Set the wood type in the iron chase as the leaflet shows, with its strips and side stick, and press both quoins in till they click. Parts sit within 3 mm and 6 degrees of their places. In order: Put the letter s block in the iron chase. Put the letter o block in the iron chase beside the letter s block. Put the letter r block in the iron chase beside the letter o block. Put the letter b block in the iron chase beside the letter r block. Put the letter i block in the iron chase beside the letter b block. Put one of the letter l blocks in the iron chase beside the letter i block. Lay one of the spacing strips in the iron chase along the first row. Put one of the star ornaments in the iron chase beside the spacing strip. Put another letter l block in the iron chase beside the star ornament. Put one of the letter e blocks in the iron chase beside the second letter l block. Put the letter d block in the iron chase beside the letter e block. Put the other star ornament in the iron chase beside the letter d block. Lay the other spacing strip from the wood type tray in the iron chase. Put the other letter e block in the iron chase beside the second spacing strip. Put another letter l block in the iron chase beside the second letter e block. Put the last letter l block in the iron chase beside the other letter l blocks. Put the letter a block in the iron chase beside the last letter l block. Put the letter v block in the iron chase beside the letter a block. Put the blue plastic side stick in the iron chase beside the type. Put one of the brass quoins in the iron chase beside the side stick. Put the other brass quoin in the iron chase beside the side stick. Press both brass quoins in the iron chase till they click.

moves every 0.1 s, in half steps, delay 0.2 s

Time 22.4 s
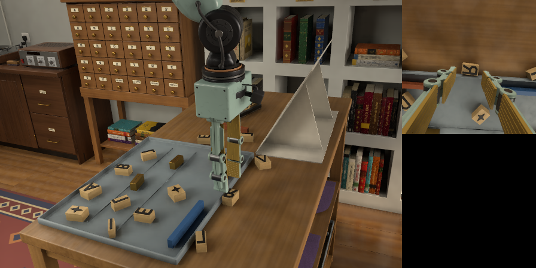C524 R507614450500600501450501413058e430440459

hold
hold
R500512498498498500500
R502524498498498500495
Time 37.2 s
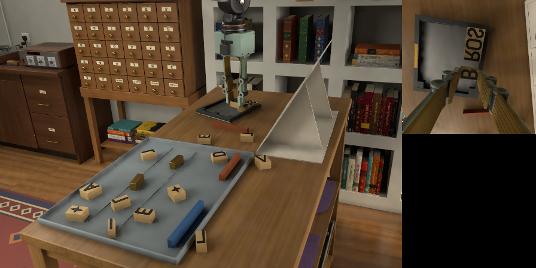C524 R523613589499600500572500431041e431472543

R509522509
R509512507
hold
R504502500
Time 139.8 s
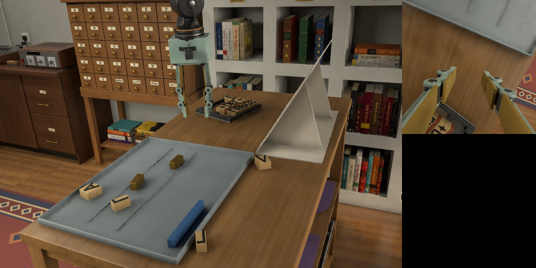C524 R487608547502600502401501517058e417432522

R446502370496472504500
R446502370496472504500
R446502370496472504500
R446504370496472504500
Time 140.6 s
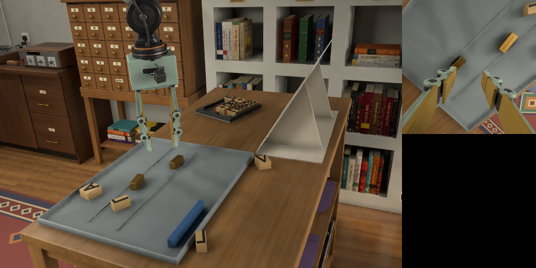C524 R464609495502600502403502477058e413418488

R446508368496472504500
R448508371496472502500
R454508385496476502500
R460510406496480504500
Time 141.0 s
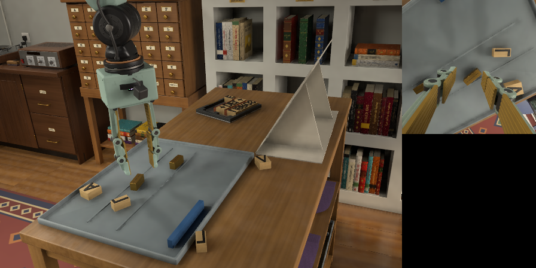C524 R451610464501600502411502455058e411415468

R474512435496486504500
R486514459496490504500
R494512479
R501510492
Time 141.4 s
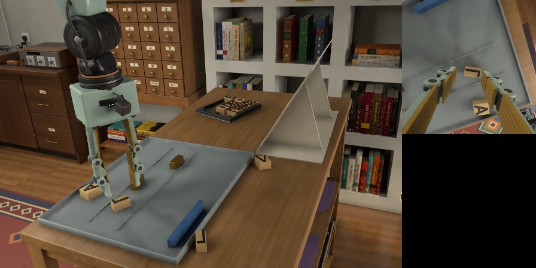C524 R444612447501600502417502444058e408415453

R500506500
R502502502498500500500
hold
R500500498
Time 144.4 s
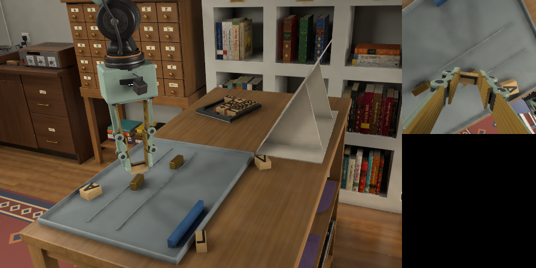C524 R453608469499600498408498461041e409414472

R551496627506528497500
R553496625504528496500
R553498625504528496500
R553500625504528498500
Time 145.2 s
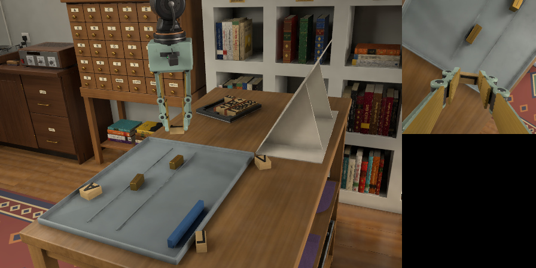C524 R475606522499600498400499502041e414423508

R553504625506528497500
R553506625504528496500
R553506625504528496500
R553508625504528496500
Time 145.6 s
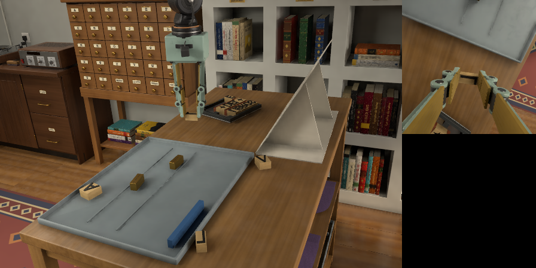C524 R484606546499600498402499520041e416431523

R553508625504528496500
R553508625504528496500
R553508625504528496500
R553510625504526496500
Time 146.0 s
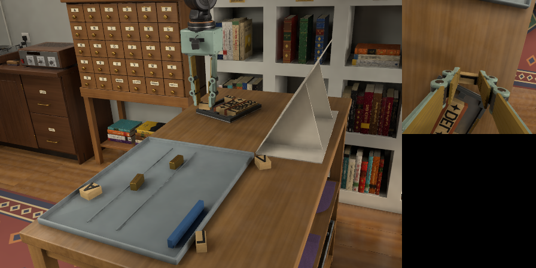C524 R495607572498600498408499540041e419444538

R553512623505526494500
R548512611505524494500
R540512590505520494500
R528514563505514494500
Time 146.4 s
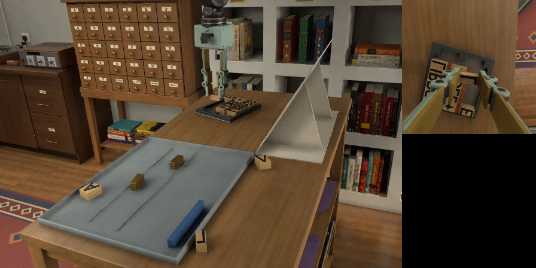C524 R507609602498600498420499560041e422462552

R519516538504508496500
R510514519504504496500
R506508505504502498500
R502504498
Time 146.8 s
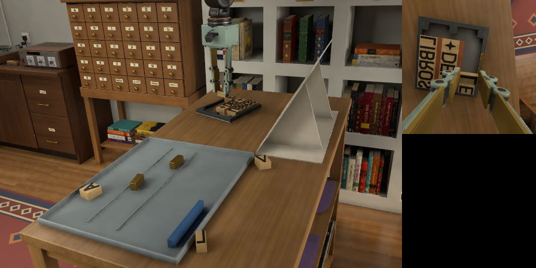C524 R512611617499600498427501569041e424476560

R502502498
hold
hold
R500508500
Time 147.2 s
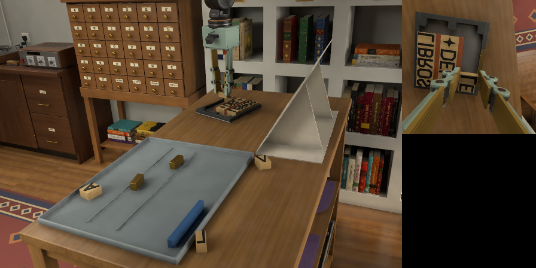C524 R513613617500600500428500569041e424476560

R500516500
R502520502500498500500
R504514502
R504508502
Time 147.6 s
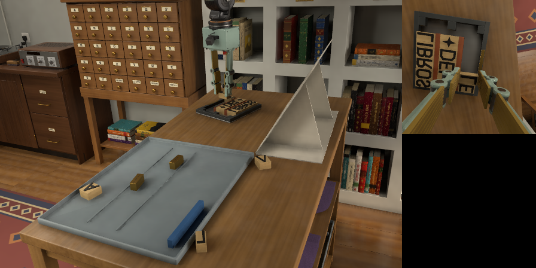C524 R513614618500600500428500569041e424478560

R504506500
R504506500
R504510502
R504510504
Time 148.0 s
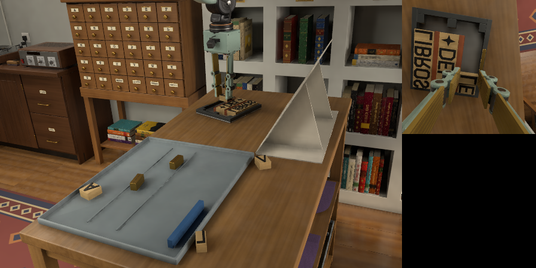C524 R514617618500600500427500569041e425480560

R505510507
R505508507500500498500
R505506507
hold
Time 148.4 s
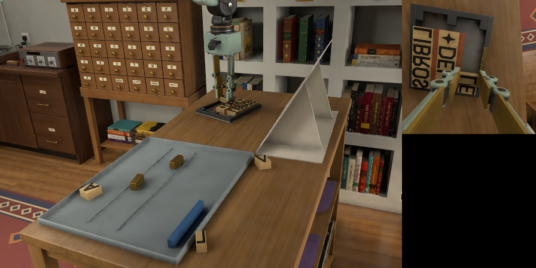C524 R515618619500600500427500569041e426483561

R502502502
hold
hold
R500502500500500500515
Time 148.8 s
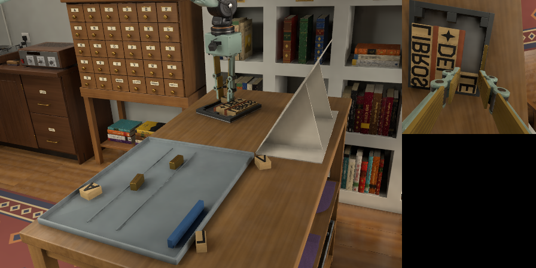C524 R515619619500600500427500569041e426484561

R500500500500500500504
hold
hold
hold
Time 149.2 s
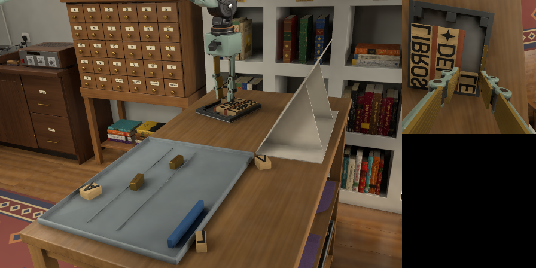C524 R515619620500600500428500569052e426485561

R500500500
R500490500
R500476500
R499468492
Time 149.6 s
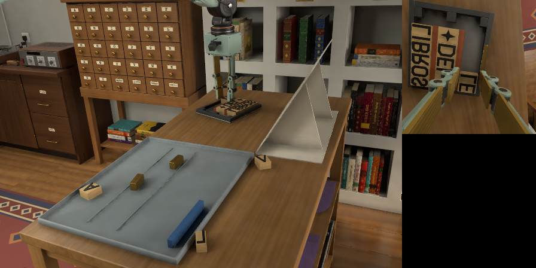C524 R515619620500600500428500569045e426484561

R496472478500502500500
R495480447500506502513
R490482413500510502500
R488486386502512500500
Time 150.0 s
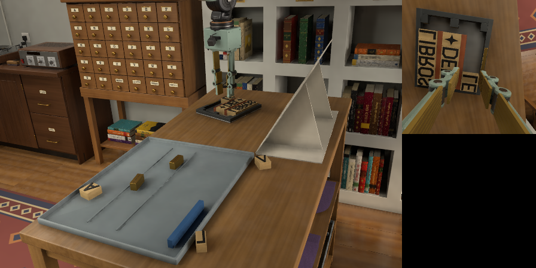C524 R515614616501600500428501570045e425479560

R485488374500512500500
R484488368500514502500
R486490368498514504500
R486490366498514504500
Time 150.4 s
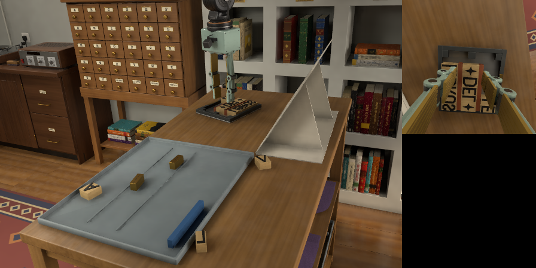C524 R513611596501600501434500575058e425462547

R486494368498514504500
R484496368496514504500
R486496368496514504500
R486496368496514502500
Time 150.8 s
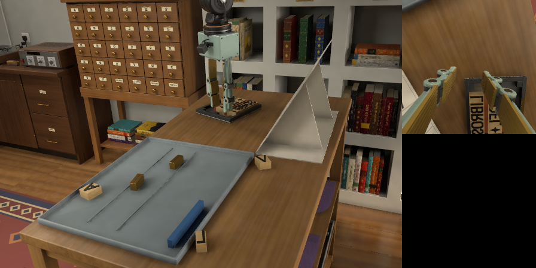C524 R509610564501600502443499582058e425449531

R486496366496514502500
R486498368498512502500
R486500370498512504500
R486500368496514504500
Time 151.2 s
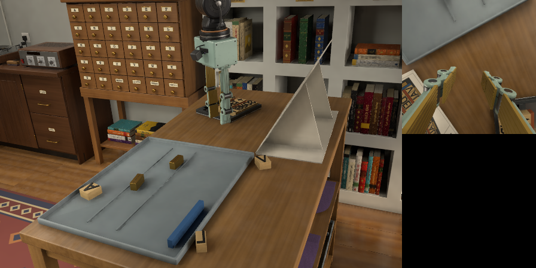C524 R506609536501600501452499588058e426441515

R486498368496514502500
R486500368496514502500
R486502368498514502500
R486502368498514502500
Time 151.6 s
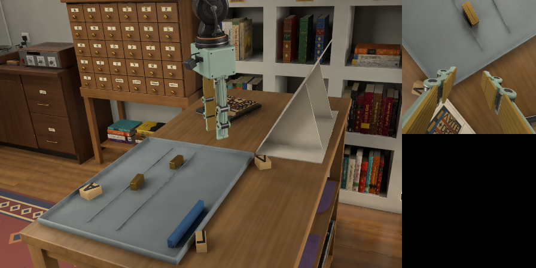C524 R503609508501600501460499592058e426435498

R486502366496514502500
R486504368496514502500
R486504370496514502500
R486504368496514502500
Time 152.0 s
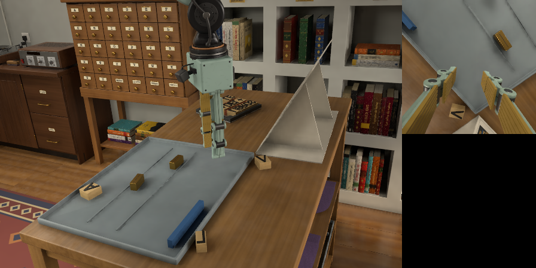C524 R500609480500600501470499595058e426433480

R486506370496514500500
R486506368498514500500
R484506368498512502500
R486506368496512502500
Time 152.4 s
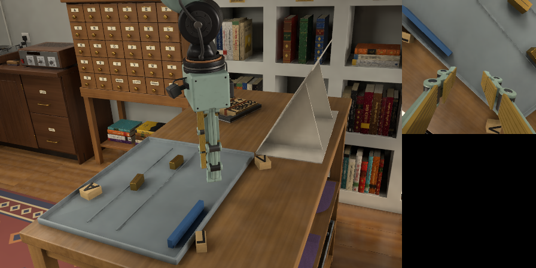C524 R497610453501600501480499598058e425432462

R486508370496514502500
R487506380496514500500
R489508397496512500500
R491508427496508500500
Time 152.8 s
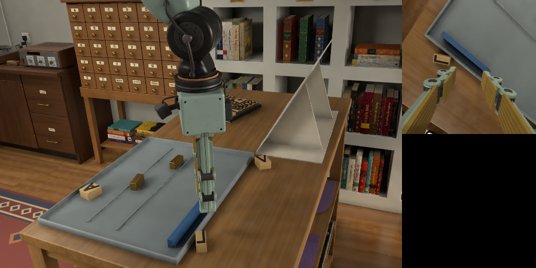C524 R494611425500600502490498599058e423434444

R494510453
R498510476496502500500
R501510490
R500506498
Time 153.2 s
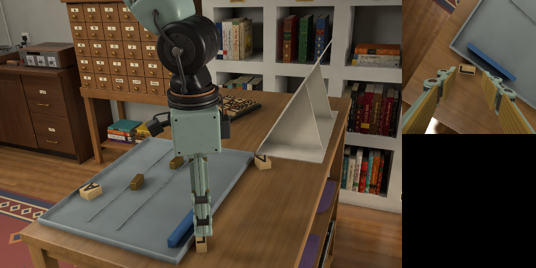C524 R492613411500600501495499600058e422437433

hold
hold
hold
R502512500
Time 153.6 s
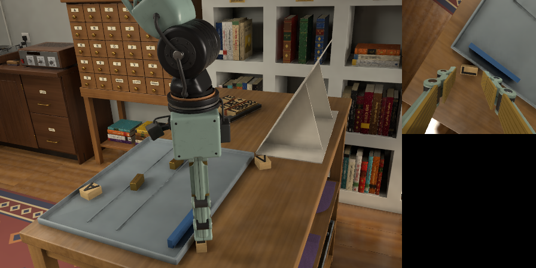C524 R492614410500600500495500600058e422438433

R502526500500502500495
R502534500
R502532500
R500520500500500500505
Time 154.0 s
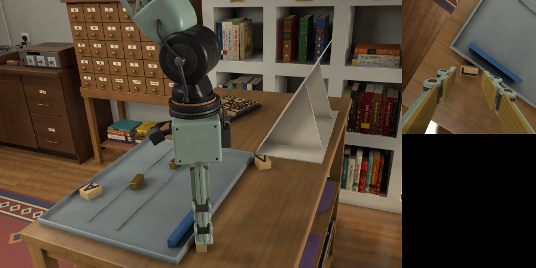C524 R493618410500600500496500600058e423439433

R500510500500500500484
hold
hold
hold
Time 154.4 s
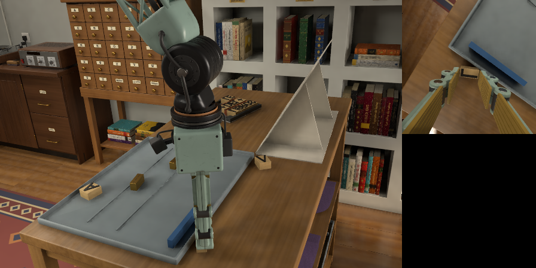C524 R493621410500600500496500600041e425443432

hold
R500500500
R500496500
R500486500
R500474500
R500466500
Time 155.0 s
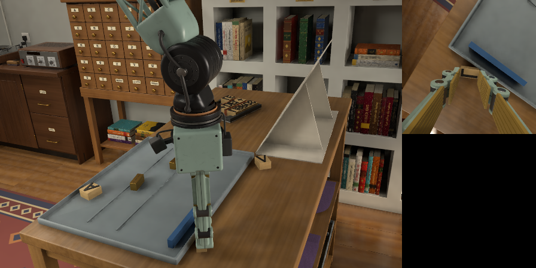C524 R493621410500600500496500600041e425442432

R500462502500498500500
R501464516500490500500
R503470536500480502500
R507480573500460502500
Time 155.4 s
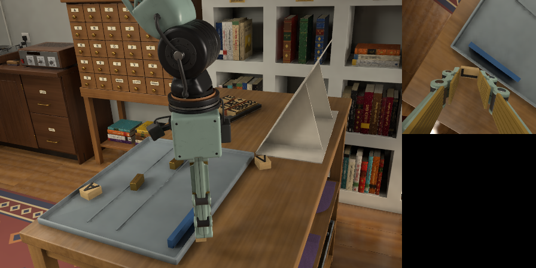C524 R493614410501600500495500600041e422438433

R510486605500442502500
R510486627500432500500
R512488636502428500500
R511490638502426502500
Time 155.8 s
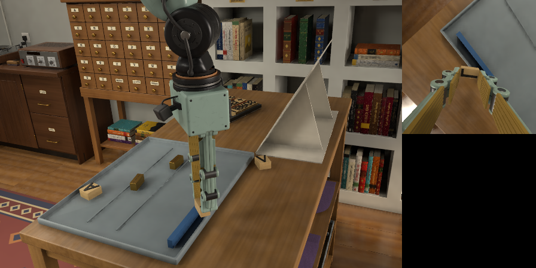C524 R494609428500600499462501593041e422433443

R511492638504426502500
R513494638504426500500
R514494636504426500500
R513496638504426500500
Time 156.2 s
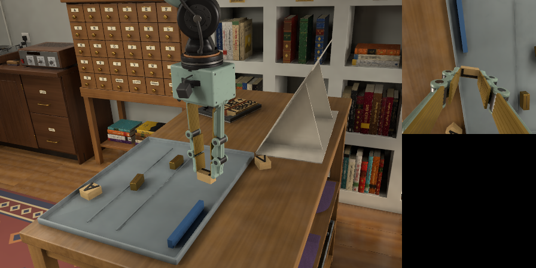C524 R496607457499600499419500559041e423430462

R512496638504426500500
R512498636504426500500
R512498636504426500500
R513500638504426500500
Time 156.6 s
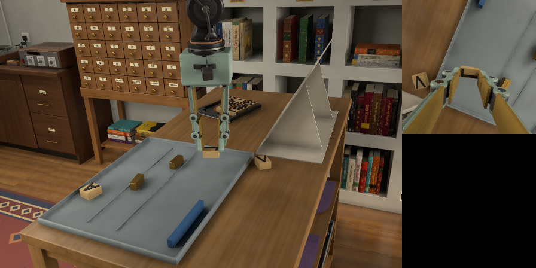C524 R499606486499600499400500508041e424431481

R511500638504426500500
R511502638504424498500
R511502638504424498500
R513502638504426500500
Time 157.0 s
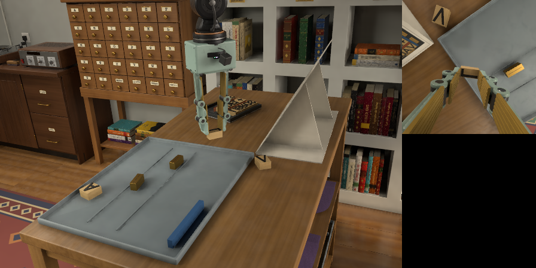C524 R501606515499600499411499454041e424433499

R513504638504426500500
R514506636504426500500
R514506636504426498500
R514506636504426498500
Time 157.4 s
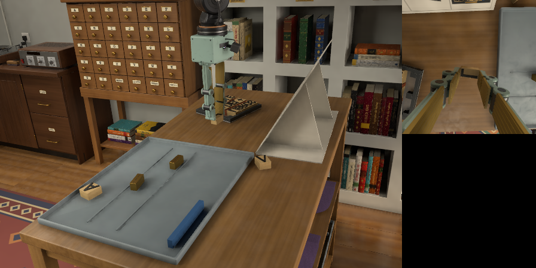C524 R504607544499600499450498414041e424439516

R513506638504426498500
R511508638504426498500
R513508638504426498500
R514510636504426498500
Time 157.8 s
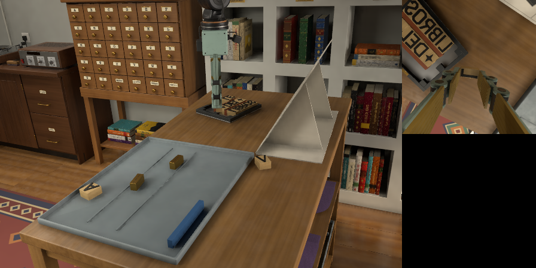C524 R506607573499600498503498400041e423448533

R514510634504428498500
R512512616504438496500
R510510591506450497500
R506512561506466497500
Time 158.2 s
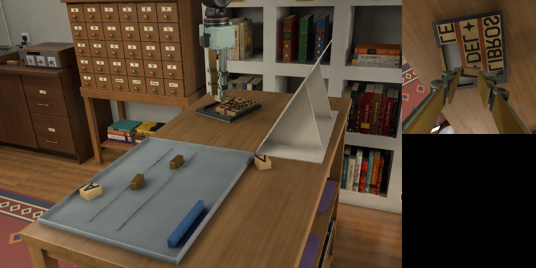C524 R508609602498600498554499416041e423461550

R507514537504480498500
R505514516504490498500
R502508504
hold
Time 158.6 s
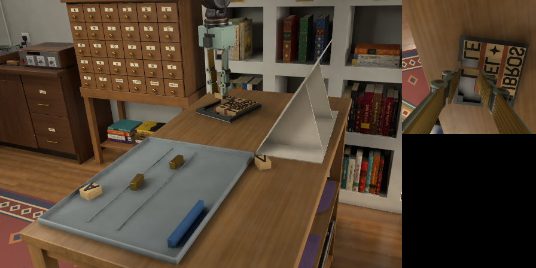C524 R509611613499600499571500430041e422470558

hold
hold
R502508500
R502518502
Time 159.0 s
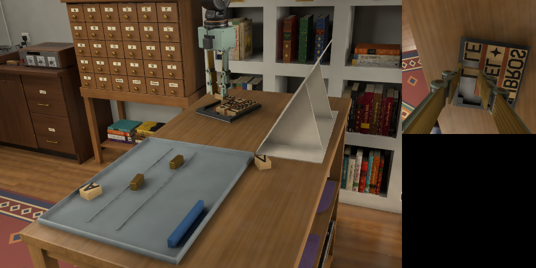C524 R509612614500600501572500431041e422470558

R504520502
R504514500500502500500
R504508500
R504508500
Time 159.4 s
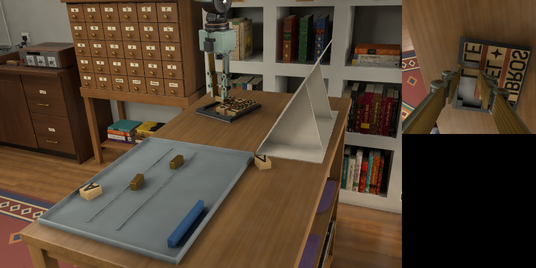C524 R510615614500600500572500431041e423473558

R504508502
R504508504
R504510504
R504510504
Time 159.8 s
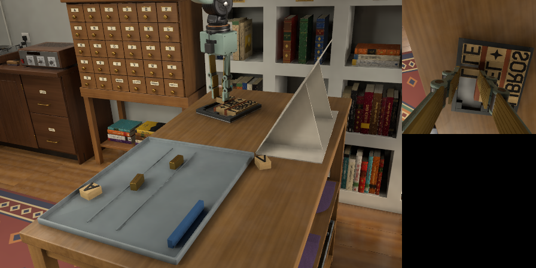C524 R511617614500600500572501430041e424475558

R505510507
R505506507
R504504504
hold
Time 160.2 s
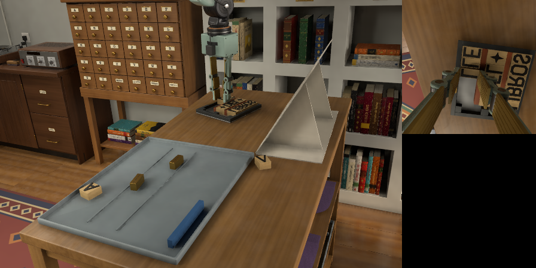C524 R512619616500600500571501430041e425477559

R500504500500500498500
R500502500
hold
hold
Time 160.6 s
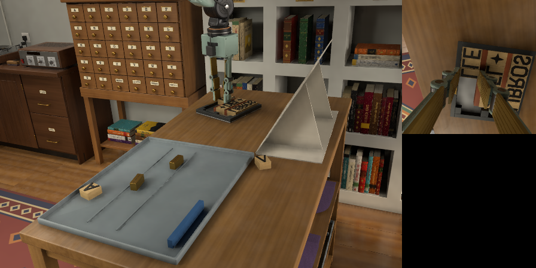C524 R512620616500600500572500430041e425478559

R502500502500500500514
R502500502500500500504
R500500500
hold
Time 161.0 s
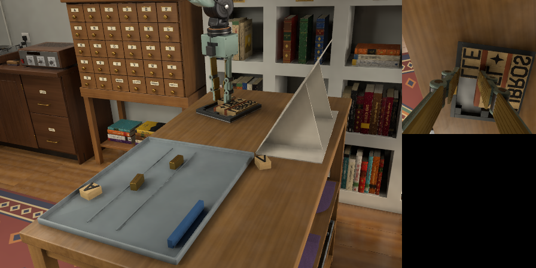C524 R512619616500600500572500430048e425478560

hold
hold
R500502500
R500500500
R498492500
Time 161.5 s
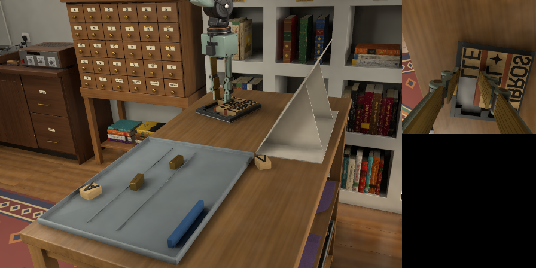C524 R512619616501600500572500430045e425478560

R498478500
R495468491500502500500
R488468479500506500500
R472474453500512502513
R453480421500520502500
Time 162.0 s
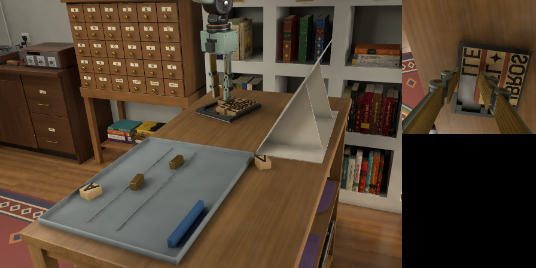C524 R511616615501600500571500430045e424475559

R439484396500528502500
R431484381500532502500
R427488379498532502500
R427490377498532504500
